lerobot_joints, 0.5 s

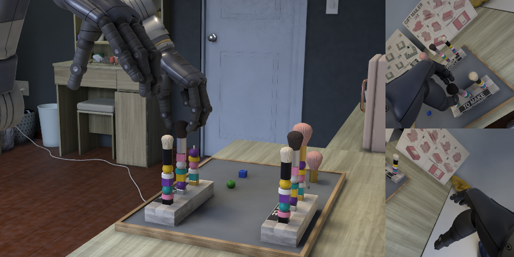R joints 0 28 12 119 2 -111 -12, 460 -244 1098, 0 0 -100, 100 0 0, 96, tips 15 -12 123, 21 106 124, 4 106 125, -13 107 122, -28 104 102. L joints 49 35 -95 117 8 -85 50, 417 75 979, 0 -1 -100, -99 12 0, 32, tips 15 -23 124, 23 -70 125, 6 -70 125, -10 -40 66, -21 -39 59. Torso joints 698. Base. Camera 822 -856 1198, -37 90 -22, 92 38 1
{"right_j1.pos": -0.2, "right_j2.pos": 28.3, "right_j3.pos": 12.4, "right_j4.pos": 119.2, "right_j5.pos": 1.8, "right_j6.pos": -110.7, "right_j7.pos": -11.6, "right_grip.pos": 100, "right_thumb_x.pos": 14.9, "right_thumb_y.pos": -12.0, "right_thumb_z.pos": 123.1, "right_index_x.pos": 21.1, "right_index_y.pos": 105.6, "right_index_z.pos": 124.2, "right_middle_x.pos": 3.9, "right_middle_y.pos": 106.3, "right_middle_z.pos": 125.3, "right_ring_x.pos": -12.5, "right_ring_y.pos": 106.7, "right_ring_z.pos": 121.6, "right_little_x.pos": -28.2, "right_little_y.pos": 104.3, "right_little_z.pos": 102.2, "left_j1.pos": 49.3, "left_j2.pos": 34.7, "left_j3.pos": -95.0, "left_j4.pos": 116.9, "left_j5.pos": 8.0, "left_j6.pos": -85.1, "left_j7.pos": 50.1, "left_grip.pos": 33, "left_thumb_x.pos": 15.2, "left_thumb_y.pos": -23.4, "left_thumb_z.pos": 124.1, "left_index_x.pos": 23.4, "left_index_y.pos": -70.3, "left_index_z.pos": 125.4, "left_middle_x.pos": 5.9, "left_middle_y.pos": -70.4, "left_middle_z.pos": 125.2, "left_ring_x.pos": -9.6, "left_ring_y.pos": -40.2, "left_ring_z.pos": 65.8, "left_little_x.pos": -21.5, "left_little_y.pos": -39.3, "left_little_z.pos": 59.3, "t1.pos": 697.9, "forward.pos": 0.0, "left.pos": 0.0, "turn_left.pos": 0.0}

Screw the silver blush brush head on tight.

{"right_j1.pos": -0.2, "right_j2.pos": 28.1, "right_j3.pos": 12.4, "right_j4.pos": 119.3, "right_j5.pos": 1.8, "right_j6.pos": -110.6, "right_j7.pos": -11.6, "right_grip.pos": 100, "right_thumb_x.pos": 14.9, "right_thumb_y.pos": -12.0, "right_thumb_z.pos": 123.1, "right_index_x.pos": 21.1, "right_index_y.pos": 105.6, "right_index_z.pos": 124.3, "right_middle_x.pos": 3.9, "right_middle_y.pos": 106.3, "right_middle_z.pos": 125.3, "right_ring_x.pos": -12.6, "right_ring_y.pos": 106.7, "right_ring_z.pos": 121.6, "right_little_x.pos": -28.2, "right_little_y.pos": 104.3, "right_little_z.pos": 102.2, "left_j1.pos": 27.9, "left_j2.pos": 29.2, "left_j3.pos": -81.3, "left_j4.pos": 110.6, "left_j5.pos": -7.8, "left_j6.pos": -106.8, "left_j7.pos": 75.4, "left_grip.pos": 33, "left_thumb_x.pos": 15.5, "left_thumb_y.pos": -23.8, "left_thumb_z.pos": 124.1, "left_index_x.pos": 23.4, "left_index_y.pos": -70.3, "left_index_z.pos": 125.4, "left_middle_x.pos": 5.9, "left_middle_y.pos": -69.7, "left_middle_z.pos": 125.3, "left_ring_x.pos": -9.6, "left_ring_y.pos": -40.3, "left_ring_z.pos": 65.2, "left_little_x.pos": -20.6, "left_little_y.pos": -38.7, "left_little_z.pos": 59.5, "t1.pos": 698.5, "forward.pos": -0.1, "left.pos": 0.0, "turn_left.pos": 0.0}
